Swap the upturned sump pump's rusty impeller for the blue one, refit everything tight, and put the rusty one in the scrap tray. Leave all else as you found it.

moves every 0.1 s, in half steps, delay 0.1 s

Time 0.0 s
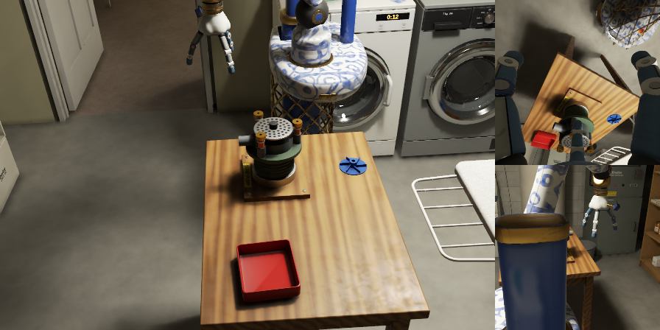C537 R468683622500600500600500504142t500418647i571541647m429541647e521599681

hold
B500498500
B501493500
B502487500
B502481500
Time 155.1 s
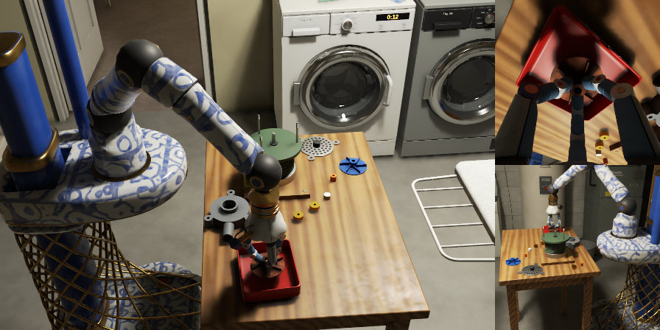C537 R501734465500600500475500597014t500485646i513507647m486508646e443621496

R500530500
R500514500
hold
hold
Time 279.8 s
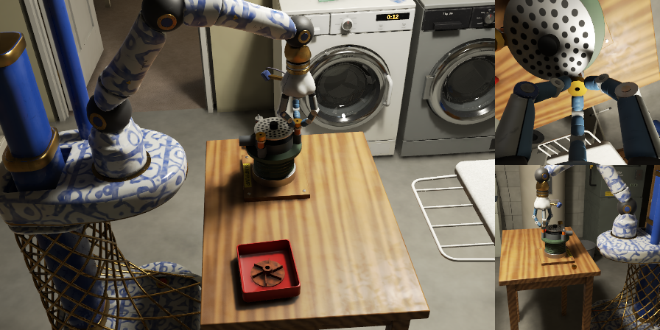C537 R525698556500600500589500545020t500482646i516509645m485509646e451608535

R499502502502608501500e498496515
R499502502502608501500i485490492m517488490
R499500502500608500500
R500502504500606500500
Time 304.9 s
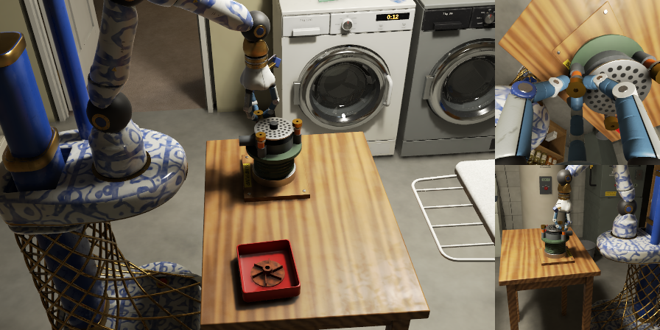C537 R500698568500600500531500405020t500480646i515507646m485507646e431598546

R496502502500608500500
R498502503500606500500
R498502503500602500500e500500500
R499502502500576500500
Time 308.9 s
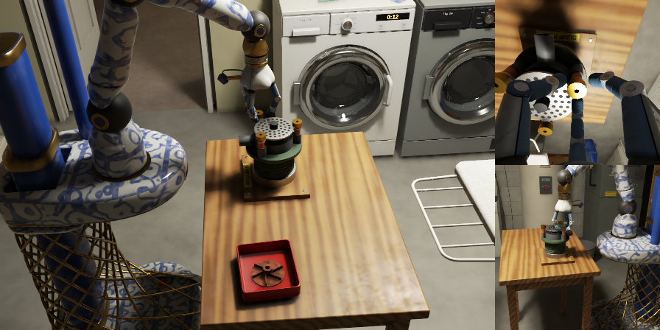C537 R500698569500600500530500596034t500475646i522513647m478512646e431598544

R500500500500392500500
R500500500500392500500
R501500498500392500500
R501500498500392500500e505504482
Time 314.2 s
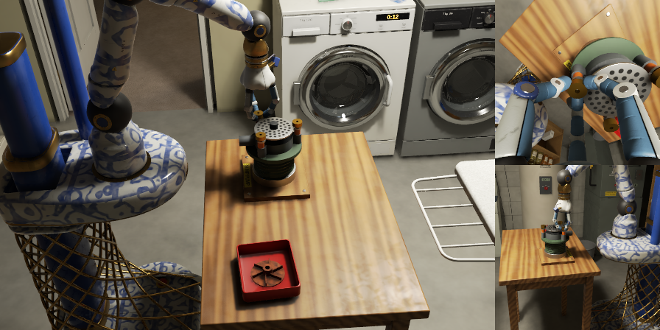C537 R500698569500600500535500406020t500482646i515508646m484509646e431598547

R499500502500606500500e498498499
R499500502500608500500
R497500501500606500500
R499500502500586500500
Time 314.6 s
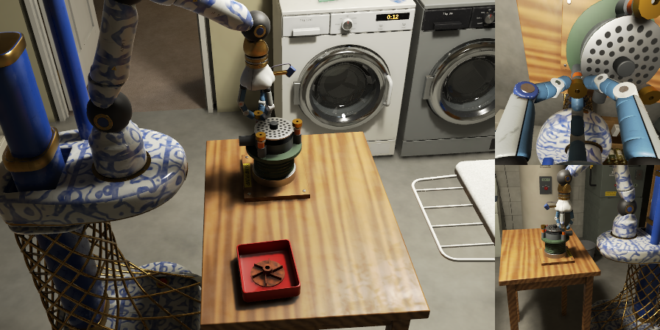C537 R500698569500600500455500410020t500482646i515509646m484509646e430598548

R499500502500560500500
R499500502500546500500
R499500502500540500500
R499500502500540500500e496500514
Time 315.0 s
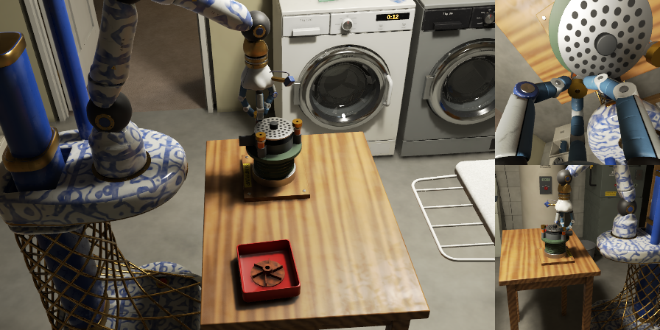C537 R500698568500600500417500445020t500482646i515509646m484509646e430598549

R499500502500530500500
hold
hold
R499500502500496500500t500511495i483493491m516489491
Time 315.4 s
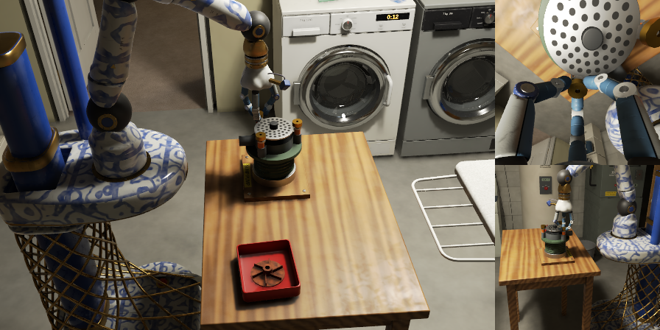C537 R500698568500600500407500464020t500482646i515509646m484509646e429598551

R499500502500494500500t500505498i492497497m508495497
R499500502500490500500t500499500i500500501m500501500
R499500502500482500500i501500500m499501500
R499500502500458500500t500499500i501501500m499501500
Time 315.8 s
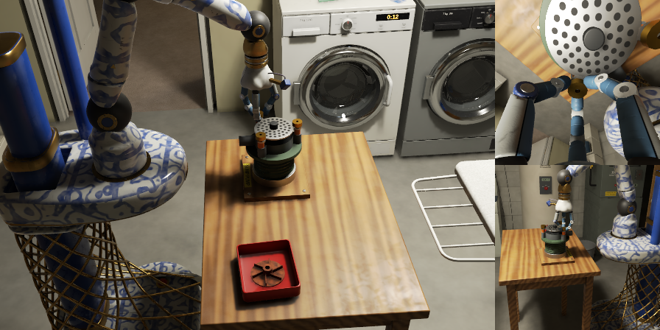C537 R500698568500600500408500460021t500481646i516509647m484509647e429598551

R499500502500432500500t500498500i501501499m498501500
R500500500500410500500t500496500i503501499m497502500
R500500500500398500500t500495500i505502499m496502500
R500500500500392500500i505502499
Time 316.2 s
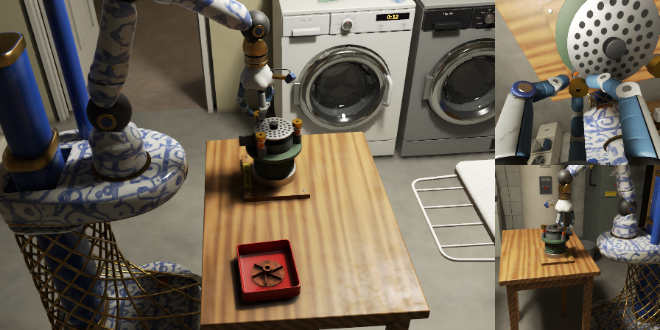C537 R500698569500600500437500422027t500478646i518511647m481511647e430598550

R500500500500390500500i503502500m498501500
R500498500500392500500i501501501m499501500
R501498498500392500500
R500500500500392500500
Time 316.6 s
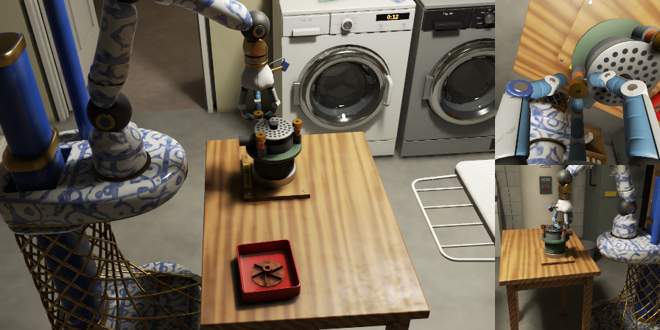C537 R500698569500600500514500401035t500475646i523513646m478512647e430598549

R500500500500392500500
R500500500500392500500
R500500500500392500500
R500500500500392500500
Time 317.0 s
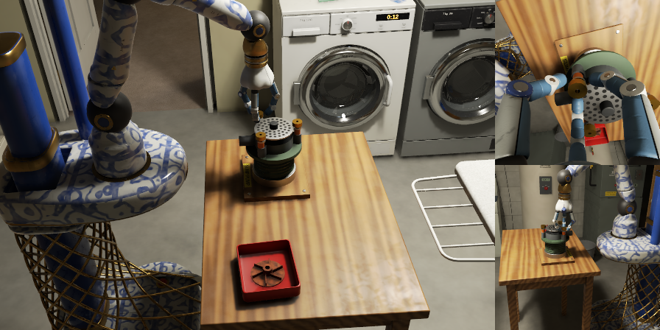C537 R500698569500600500583500444035t500475646i523513647m478513647e430598548

R500500500500392500500
R499498497500392500500
R500498500500392500500
R500500500498392499500
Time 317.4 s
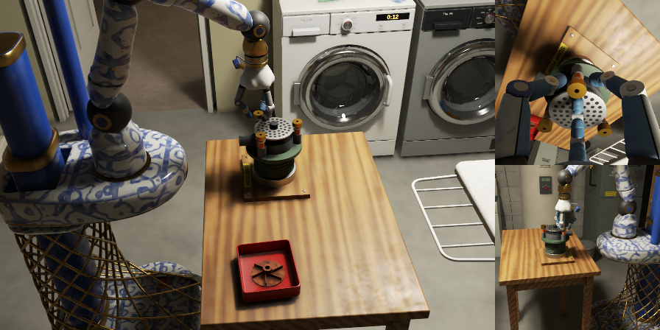C537 R500698569500600500597500522035t500475646i523513647m478513647e430598546

R500500500498392499500
R500500500500392500500
R500500500499392502500
R500500500499390502500
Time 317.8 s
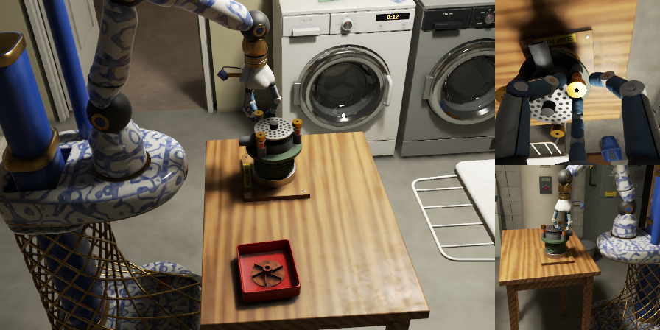C537 R500698569500600500549500587035t500475646i523513647m478513647e431598545

R500498500500392500500
R500498500500392500500
R500500500500392500500
R501500498500392500500
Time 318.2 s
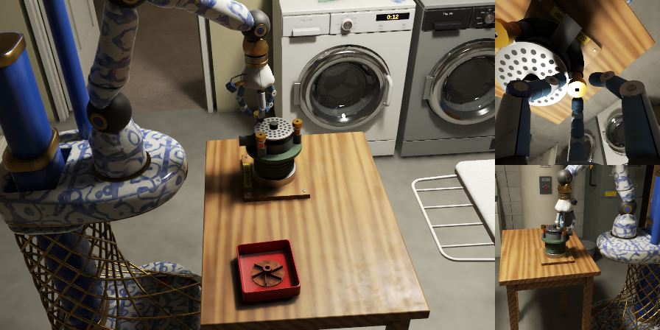C537 R500698569500600500469500595035t500475646i523513647m478513647e432598543

R499500497500392500500e505502482
R500500500500392500500
R500498500500392500500
R500498500500392500500
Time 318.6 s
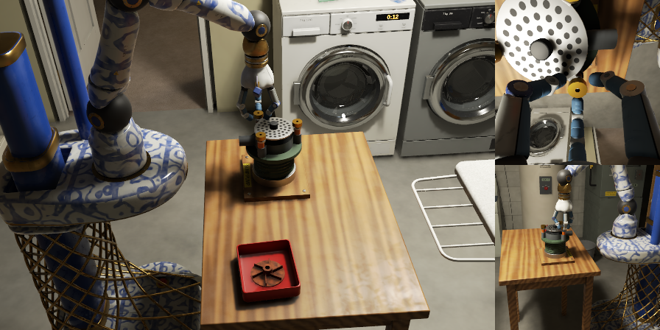C537 R500698569500600500409500541035t500475646i523513647m478513647e433599540

R500500500500396500500
R500502500500410500500e512510465
R497502501500424500500e532528419
R498500499500432500500e554554381
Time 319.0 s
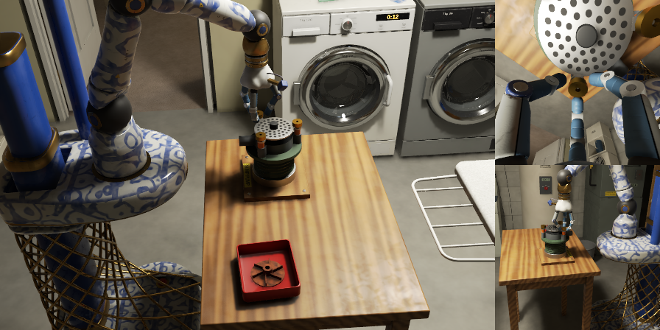C537 R500698569499600500406499466035t500475646i523513647m478513647e435600535

R504496498501456498500e543550406
R503496499
hold
R499500502500500500500
